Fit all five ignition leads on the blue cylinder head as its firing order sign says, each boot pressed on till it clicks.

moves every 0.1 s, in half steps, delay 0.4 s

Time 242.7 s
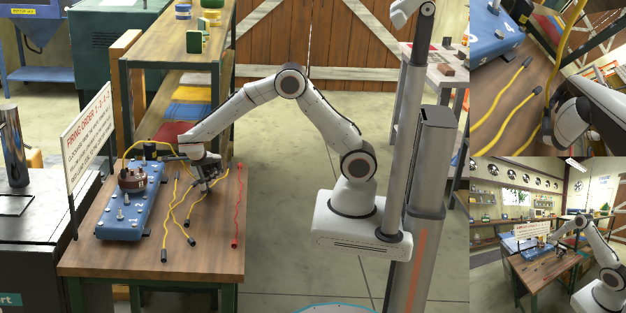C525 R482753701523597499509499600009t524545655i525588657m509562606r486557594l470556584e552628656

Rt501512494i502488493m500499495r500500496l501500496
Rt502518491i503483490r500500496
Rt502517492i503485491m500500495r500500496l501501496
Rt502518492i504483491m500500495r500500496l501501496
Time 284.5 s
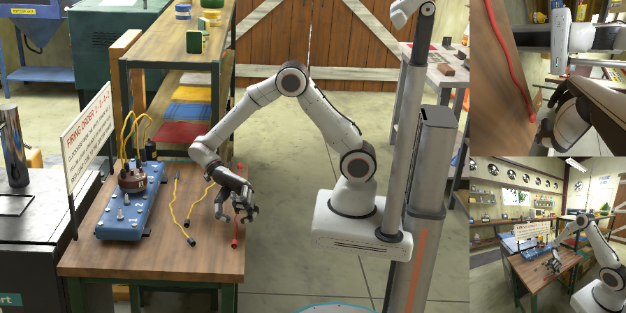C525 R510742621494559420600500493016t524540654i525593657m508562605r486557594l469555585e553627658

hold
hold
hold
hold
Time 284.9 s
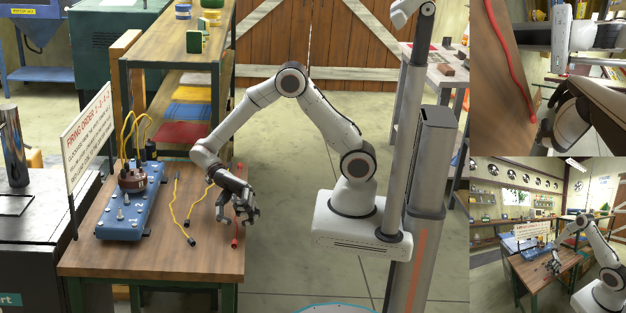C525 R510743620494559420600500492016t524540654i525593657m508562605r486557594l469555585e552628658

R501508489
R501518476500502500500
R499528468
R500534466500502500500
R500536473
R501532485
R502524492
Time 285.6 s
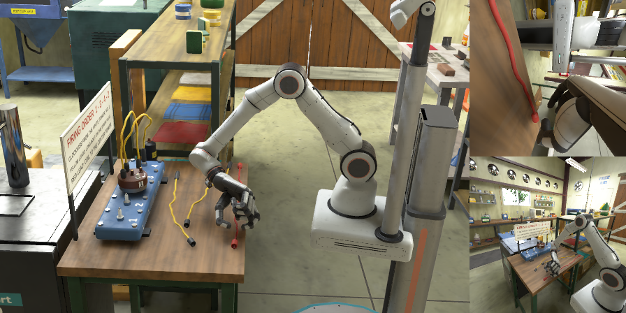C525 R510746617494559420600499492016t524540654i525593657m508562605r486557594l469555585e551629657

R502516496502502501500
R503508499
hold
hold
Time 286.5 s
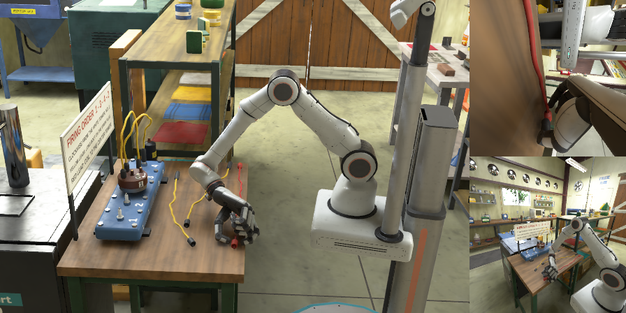C525 R510755611493560420600499491016t524540654i525593657m508562605r486557594l469555585e546633654

R504498497t500502500i500494499
Rt500503500i501494499
R501498498t500504500i501494500
Rt501502498i501497498
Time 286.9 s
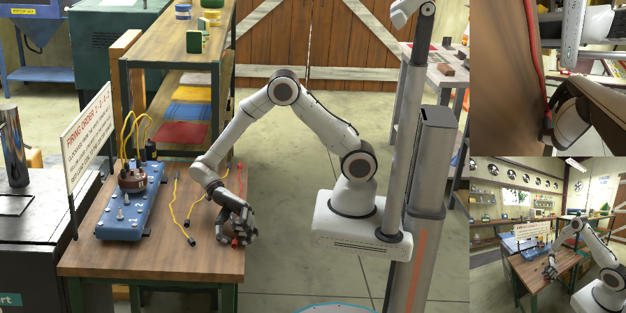C525 R509755611493560420600499490009t524545654i525588657m509562605r486557594l469555585e546633654

Rt502509495i502491494m500500496r500501496l501501497
Rt502516492i503485491r500500496l501501496
Rt502517492i503484491m500500495r500500496
R502496501t502517493i503483492m500500495r500500496l501501496
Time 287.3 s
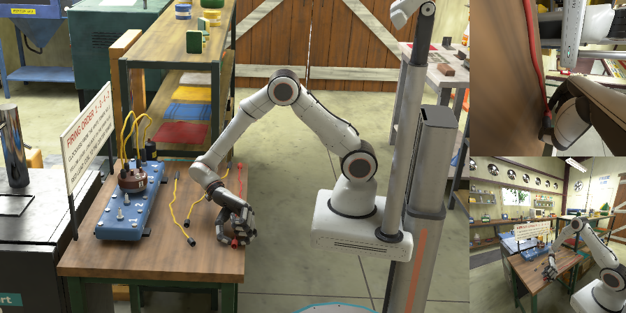C525 R509755610493560420600500490005t524546655i526584658m509562605r486557594l469555585e546633654

R499484506502498505500t502517493i502483491r500500496
R494470511507494513500m500500496r500501496l501501497
R492466511511492522500m500500496r500501496l500501497
R488470510516490526500
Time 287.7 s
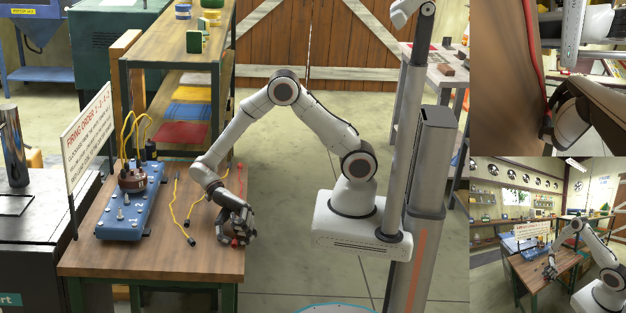C525 R509755610493560420600499490003t525548653i527583656m509562600r486557589l470556581e546633654

R486472510518488530500m500500496r500501496l500501497
R483474511520488531500m500500496r500501496l500501497
R480474512521490529500
R480472512521490529500m500501497r499502498l500501498
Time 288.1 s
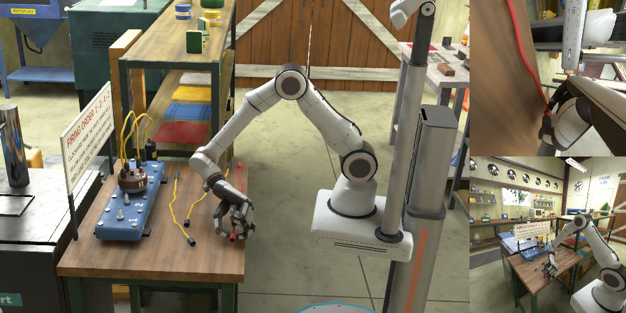C525 R507750612489563423599512495004t525548654i525583656m509562595r486558584l470558576e551628653

R477472513521490529500
R475472514521490529500
R470472518524492528500
R467472519524492528500
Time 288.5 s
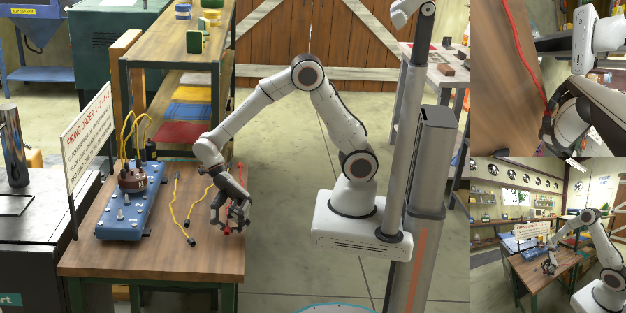C525 R502744615478571433593537509004t525548654i525583656m509562590r486559580l469559573e566617648

R465472520524492528500
R460470520525492526500
R458470523525492526500
R455470526527492525500
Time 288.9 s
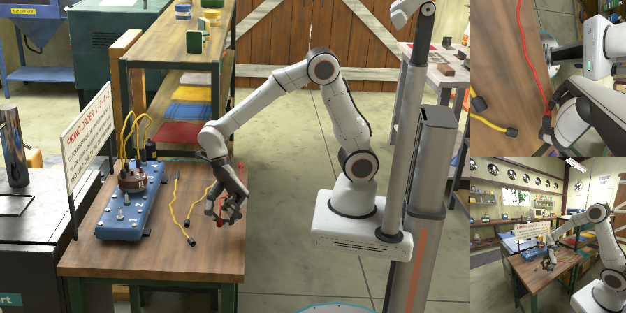C525 R496740619468575443583551521004t525548654i525583656m509563589r486560580l469560572e574613646

R450468530527492525500
R448468531528492524500
R443470536530494525500
R439468538531494523500
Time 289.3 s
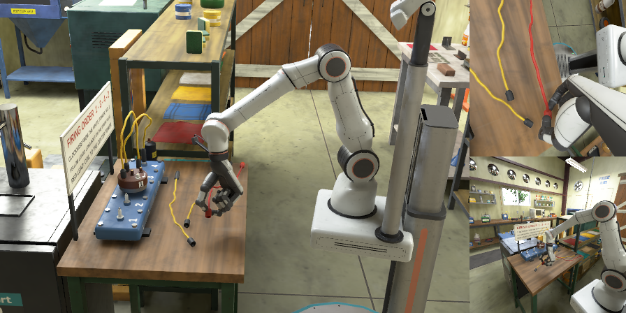C525 R486734624456577454570562537004t525548654i525583656m509563589r486560580l469560572e581610645

R435468543532492521500
R430468547531492518500
R426468552533492515500
R424468555536490514500
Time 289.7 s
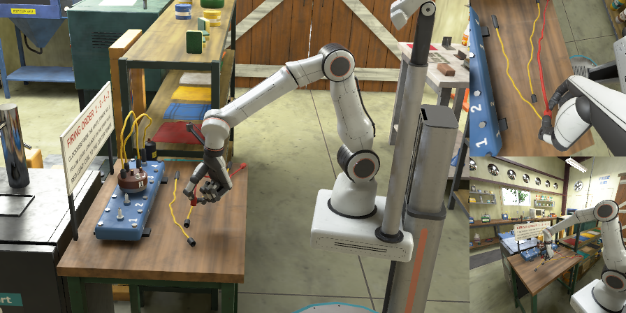C525 R471727633444576469553563557004t525548654i525583656m509563589r486560580l469560572e583609643

R420470558536488512500
R419472559536488510500
R420474562536488505500
R422476563535486502500
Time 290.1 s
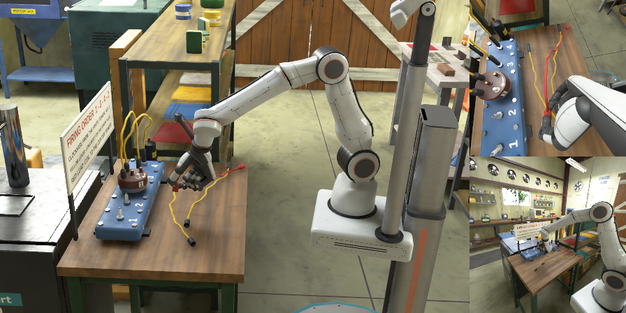C525 R456720643438576480543554572004t525548654i525583656m509563589r486560580l469560572e578611642

R427480561534482500500
R433484560532480499500
R440490554530480498500
R449496550528480494500
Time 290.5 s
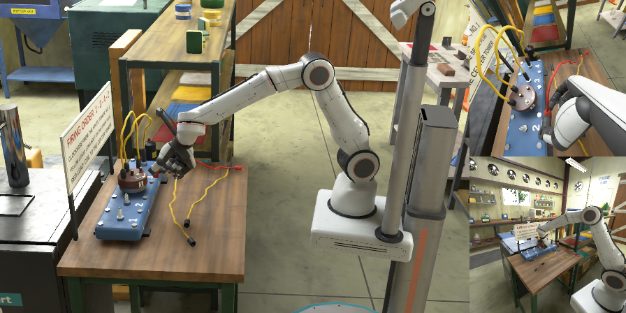C525 R437714657436576492531535588004t525548654i525583656m509563589r486560580l469560572e568616641

R457502543523480494500
R465508536520482497500
R476516528512490499500t502519492i504482490m500501500r500501499
R485522519506496501500
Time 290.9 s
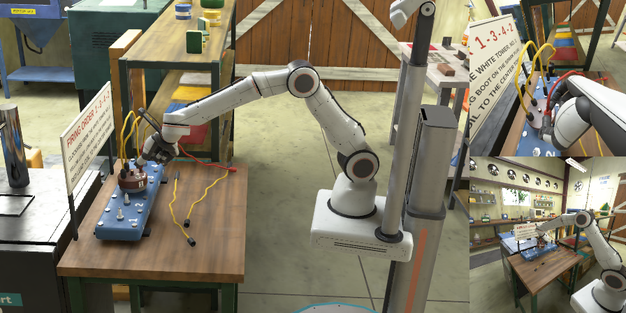C525 R423712669439579500516513598004t525548654i525583656m509563589r486560580l469560572e558622642

R496516512
R502504505
R504498502500500500500
hold
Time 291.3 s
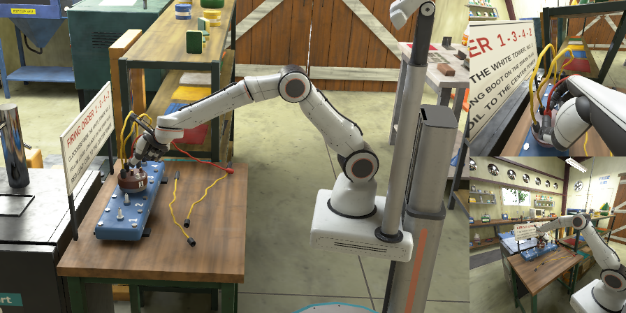C525 R415714675441581502505502600004t525548654i527583657m509564589r486560579l469560572e552627644

hold
hold
R505502503496500500500
R508506502492500498500
